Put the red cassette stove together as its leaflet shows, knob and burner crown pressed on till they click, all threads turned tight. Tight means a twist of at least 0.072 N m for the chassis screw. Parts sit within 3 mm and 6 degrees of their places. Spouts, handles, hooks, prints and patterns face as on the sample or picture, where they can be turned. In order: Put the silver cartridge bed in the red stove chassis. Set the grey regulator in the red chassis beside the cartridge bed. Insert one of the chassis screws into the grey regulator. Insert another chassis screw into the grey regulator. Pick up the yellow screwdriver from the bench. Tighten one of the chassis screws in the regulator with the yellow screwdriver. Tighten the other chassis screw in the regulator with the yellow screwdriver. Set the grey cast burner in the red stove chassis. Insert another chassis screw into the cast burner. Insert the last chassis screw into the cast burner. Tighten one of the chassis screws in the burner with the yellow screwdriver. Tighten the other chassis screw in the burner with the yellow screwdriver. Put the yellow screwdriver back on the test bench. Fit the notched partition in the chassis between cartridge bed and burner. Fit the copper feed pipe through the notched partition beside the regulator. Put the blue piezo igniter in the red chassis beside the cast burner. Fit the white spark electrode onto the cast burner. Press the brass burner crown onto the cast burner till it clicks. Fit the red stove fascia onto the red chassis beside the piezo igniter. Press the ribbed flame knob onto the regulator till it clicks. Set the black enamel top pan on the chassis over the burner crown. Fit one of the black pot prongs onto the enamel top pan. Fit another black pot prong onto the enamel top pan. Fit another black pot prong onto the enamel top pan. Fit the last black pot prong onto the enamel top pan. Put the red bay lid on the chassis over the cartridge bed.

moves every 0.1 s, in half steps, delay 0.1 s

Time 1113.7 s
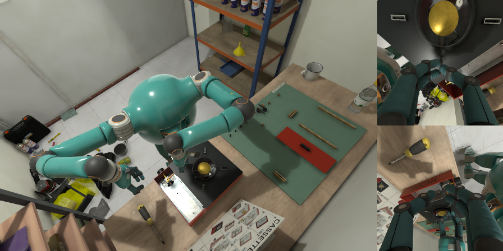C556 R424692311527596507469501595017t500482645i512517647m488516646e340657323 L468708334501600507492507401000t500507645i512493646m488493646e533656366

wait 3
L500506500
L500510500499500498500
L500512500
L500510500
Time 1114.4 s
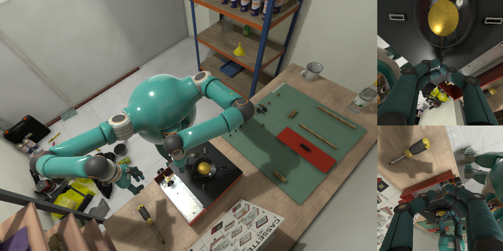C556 R424692311527596507469501595017t500482645i512517647m488516646e340657323 L468709334501600507492507401000t500507645i512493646m488493646e533657365

L500506500
hold
hold
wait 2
L500504500
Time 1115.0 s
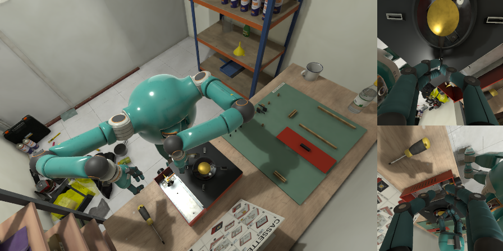C556 R424692311527596507469501595017t500482645i512517647m488516646e340657323 L468711334502600506492507401000t500507645i512493646m488493646e533657365

L500508500
hold
L500502500
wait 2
Lt500493497i500506498m500506498
Lt500499500i500501500m500501500
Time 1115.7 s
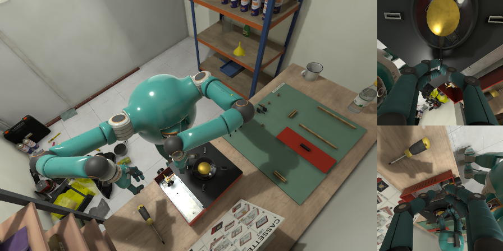C556 R424692311527596507469502595017t500482645i512517647m488516646e340657323 L468712334502600506492506401000t500507645i512493646m488493646e533658365

Lt500501500i500498500m500498500
Lt500503500i500497500m500497500
Lt500504499i500496499m500496499
Li500497500m500497500
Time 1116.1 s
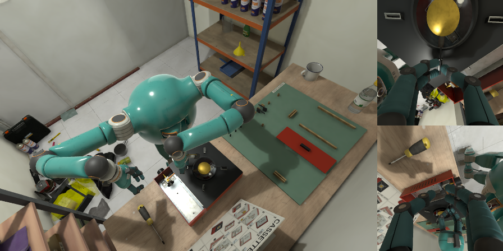C556 R424692311527596507469501595017t500482645i512517647m488516646e340657323 L468712334502600506492506401002t500510645i512490646m488491646e533658365

Lt500503500m500497500
Lt500502501i500498501
Lt500502501
Lm500499500
